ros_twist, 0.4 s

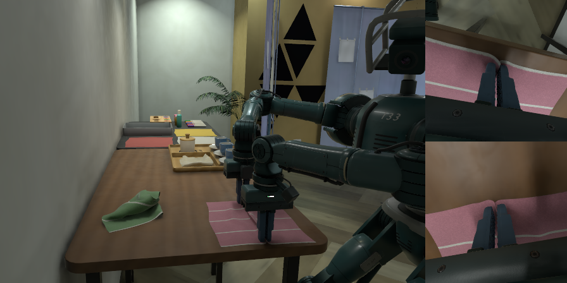R 460 -97 813, 0 1 -100, -100 0 0, 6. L 469 128 813, -1 0 -100, 100 0 -1, 5. Base. Camera 728 794 1185, -19 -96 -21, -98 19 2

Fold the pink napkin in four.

right_twist: {linear: {x: -0.001, y: 0.000, z: 0.008}, angular: {x: -0.02, y: 0.01, z: 0.00}}
right_gripper: {position: 0.007}
left_twist: {linear: {x: 0.000, y: -0.002, z: 0.009}, angular: {x: 0.01, y: 0.00, z: -0.02}}
left_gripper: {position: 0.006}
cmd_vel: {linear: {x: 0.000, y: 0.000}, angular: {z: 0.000}}
